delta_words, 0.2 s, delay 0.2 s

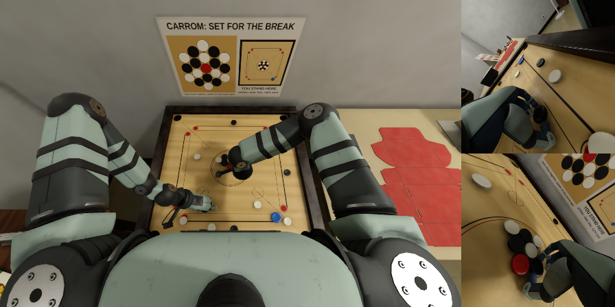R 27 686 308, 0 100 1, 0 -1 100, 15, tips 14 20 90, 15 58 91, 6 37 54, -8 35 49. L -102 686 112, 0 100 0, -100 0 0, 20, tips 14 -16 90, 14 -61 91, 6 -37 62, -8 -34 56. Base. Head 0 62. Camera 683, 0 88 47, 100 0 0

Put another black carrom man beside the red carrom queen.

R down 1 tipnear 1 open 1t500499500i500501500m500499501r500499500 L left 1 down 2 tipaway 0 close 7t500496499i500504501m500500500r500500500 B500500500
